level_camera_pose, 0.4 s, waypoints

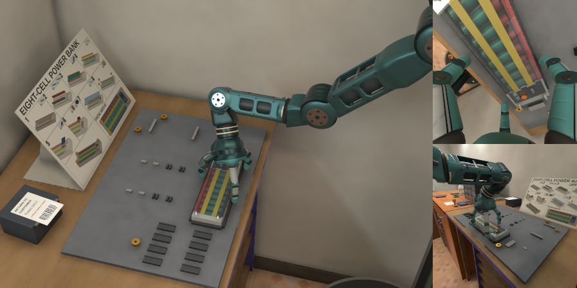R 31 1221 1157, 0 100 0, -23 0 97, 133, tips 0 -75 153, 65 38 153, -65 37 152. Base. Camera 1267, 0 68 73, 100 0 0
R508805539500600500477500597133t500500500i500500500m500500500 B500500500

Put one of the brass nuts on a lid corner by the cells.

R508803539500600500477500597132m501500500
